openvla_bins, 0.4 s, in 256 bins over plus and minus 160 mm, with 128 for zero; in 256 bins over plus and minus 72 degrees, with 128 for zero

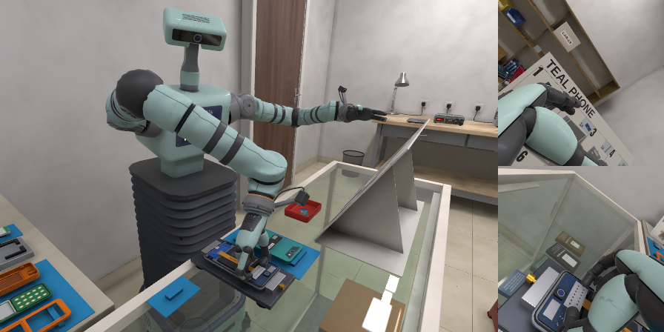R 14 205 510, 15 97 19, -61 24 -76, 18, tips 15 18 90, 15 60 91, 5 37 55. L 359 -165 820, -35 14 -93, -91 -30 29, 81, tips 13 10 103, 18 -89 104, 3 -89 105. Base. Camera 393, 2 -94 -34

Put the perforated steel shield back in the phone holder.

129 125 126 128 128 128 62 128 124 128 127 134 128 128 128 128 128 128 128 128 128 128 255 128 128 128 128 128 128 128 128 128 128 128 128
